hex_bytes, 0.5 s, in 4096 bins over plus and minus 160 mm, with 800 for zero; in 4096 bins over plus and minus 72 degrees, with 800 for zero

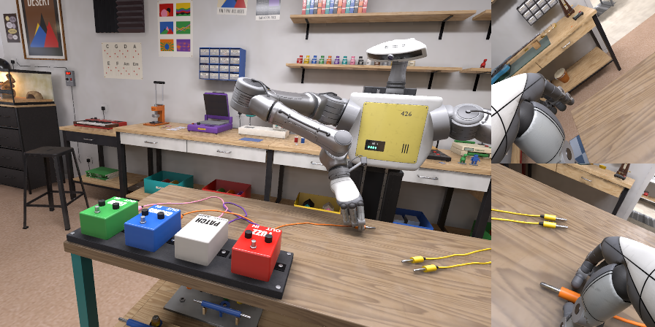R 351 374 737, 31 95 -5, -15 -1 -99, 12, tips 16 31 123, 18 71 124, 7 47 80, -11 43 71. L 769 95 507, 0 100 0, 32 0 95, 104, tips 9 10 133, 25 -112 135, 6 -113 135, -11 -113 131. Base. Camera 382, 1 26 96, 100 -5 0

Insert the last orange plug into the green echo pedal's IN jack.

800800800800800800FF981388D80180E77A803800800800800800800800800800800800800000800800800800800800800800800800800800800800800
